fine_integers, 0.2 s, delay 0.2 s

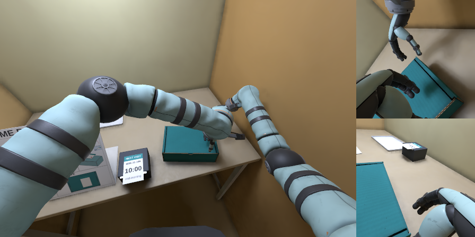R 583 -190 901, -41 30 -86, 78 60 -17, 60, tips 12 3 104, 18 75 105, 3 75 106. L 447 -144 925, -20 0 -98, -98 4 20, 47, tips 13 -9 104, 18 -69 105, 3 -70 105. Base. Head -2 40. Camera 130 -6 1401, 70 -2 -71, -3 -100 0
58343,-18985,90092,-12044,-23194,-1030,5988,1231,289,10447,1811,7545,10536,331,7529,10557,44664,-14437,92518,20731,-21594,-2077,4741,1286,-921,10443,1755,-6864,10533,323,-6979,10496,0,0,0,-339,6954

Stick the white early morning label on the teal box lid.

62248,-18392,94272,-17030,-22964,-1913,5985,1240,350,10487,1782,7490,10568,335,7479,10559,38858,-4998,95108,19971,-20192,-3247,2016,1337,-2347,10296,1755,-5720,10435,324,-5972,10449,-2,8,2,-346,6957
